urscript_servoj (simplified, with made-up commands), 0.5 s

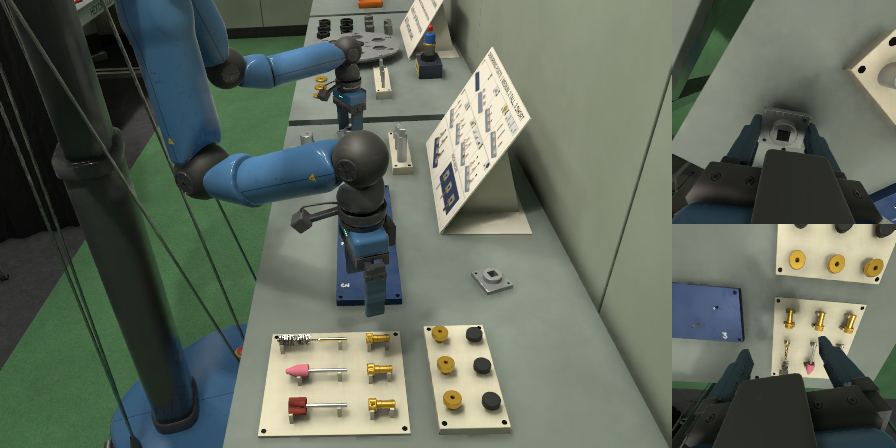R joints 46 -2 116 0 -114 -46, 309 -455 131, 0 0 -100, 0 -100 0, 94. L joints 10 10 83 0 -93 6, 493 290 31, 0 0 -100, 27 -96 0, 60. Torso joints 809. Base. Camera 131 -1085 707, 18 80 -57, 97 -25 -5
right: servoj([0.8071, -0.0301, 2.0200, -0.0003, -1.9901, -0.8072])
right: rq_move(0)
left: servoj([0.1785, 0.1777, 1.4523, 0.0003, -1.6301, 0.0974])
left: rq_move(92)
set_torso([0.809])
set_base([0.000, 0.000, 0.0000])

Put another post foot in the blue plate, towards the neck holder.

left: servoj([-0.0631, 0.1119, 1.6585, 0.0035, -1.7699, 0.1810])
left: rq_move(118)
set_base([0.000, 0.000, -0.0001])
